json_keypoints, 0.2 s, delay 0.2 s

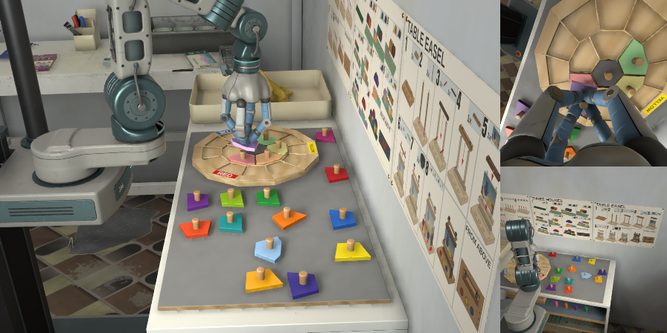R 453 113 92, -5 -1 -100, 98 -22 -5, 8, tips 0 -12 156, 12 0 157, 0 15 156, -14 0 157. Base. Camera 490 -1137 655, -2 89 -46, 100 1 -3
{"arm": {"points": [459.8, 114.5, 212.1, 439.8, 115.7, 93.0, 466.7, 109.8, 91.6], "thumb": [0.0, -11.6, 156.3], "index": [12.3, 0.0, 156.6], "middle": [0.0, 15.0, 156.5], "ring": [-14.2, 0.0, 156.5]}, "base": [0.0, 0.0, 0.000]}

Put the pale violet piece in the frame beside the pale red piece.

{"arm": {"points": [429.3, 157.9, 202.1, 413.6, 163.6, 82.8, 426.7, 148.5, 82.1], "thumb": [0.0, -0.2, 149.9], "index": [-7.1, 0.0, 145.4], "middle": [0.0, -4.5, 145.5], "ring": [4.8, 1.0, 144.5]}, "base": [0.1, 0.0, 0.000]}
